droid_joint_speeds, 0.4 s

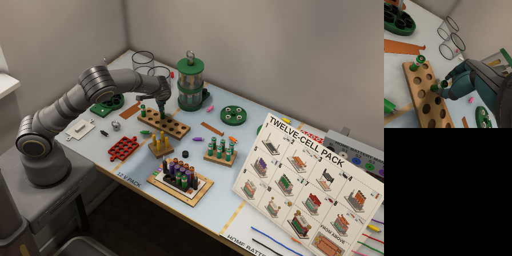R joints 51 45 39 97 9 23 -64, 550 -88 890, 0 0 -100, 87 50 0, 15, tips 12 20 104, 12 60 105, 5 36 62. Torso joints 566. Base. Camera -459 -913 2029, 60 40 -69, 56 -83 0

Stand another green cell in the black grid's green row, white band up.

[0.00, 0.00, 0.00, 0.00, 0.00, 0.00, 0.00, 0.93, 0.000, 0.010, 0.000, 0.002, -0.016, 0.000, 0.000, 0.000, 0.000, 0.000, 0.000, 0.000, 0.000]
